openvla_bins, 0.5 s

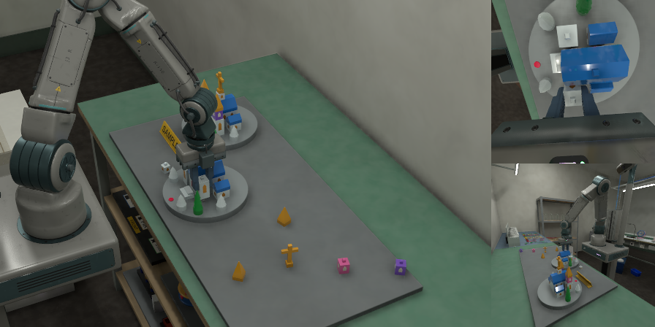R -106 48 1811, 0 79 61, 90 -27 35, 25. Base. Camera 2052, 0 -79 -61

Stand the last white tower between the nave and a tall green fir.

129 138 136 128 128 128 0 128 128 128
